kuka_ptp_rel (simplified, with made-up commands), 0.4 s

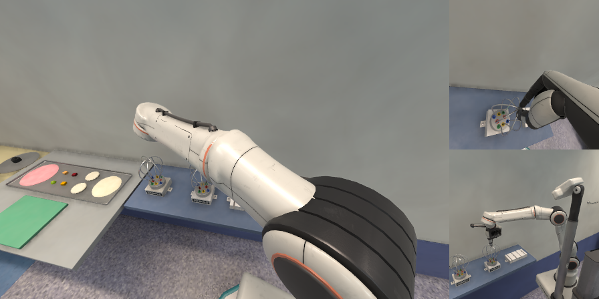R joints -67 15 85 -67 97 64, 403 473 239, 0 -1 -100, 94 -34 1, 0, tips 22 52 176, 23 81 178, 9 63 102, -14 57 92, -31 56 83. Torso joints 474. Base. Camera 19 192 691, 71 31 -63, 40 -92 0

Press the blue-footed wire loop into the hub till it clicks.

PTP_REL {A1 -0.02, A2 0.19, A3 -0.41, A4 -0.08, A5 0.25, A6 -0.23}
SET_middle({middle_x 0.1, middle_y -1.1, middle_z 1.5})
SET_ring({ring_x 0.0, ring_y -0.2, ring_z 1.1})
